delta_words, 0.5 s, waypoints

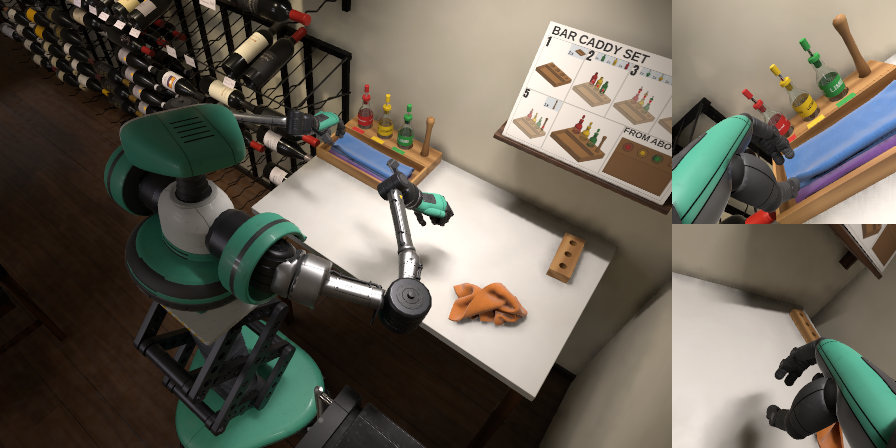R 262 1026 869, 14 99 4, 98 -14 13, 32, tips 15 24 124, 24 70 126, 6 70 125, -10 40 66, -22 39 60. L -11 1025 1231, 21 95 25, -62 32 -71, 22, tips 15 -28 124, 23 -65 126, 6 -66 125, -10 -40 66, -21 -39 60. Base. Camera 1169, -1 77 64, 100 1 0

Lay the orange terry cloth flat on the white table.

R right 38 down 17 near 123 cw 28 tipleft 6 open 1t500500500i500500500m500500500r500501500l500500499 L right 0 close 1t500500500i500499500m500500500r500500500l500500499 B500500500
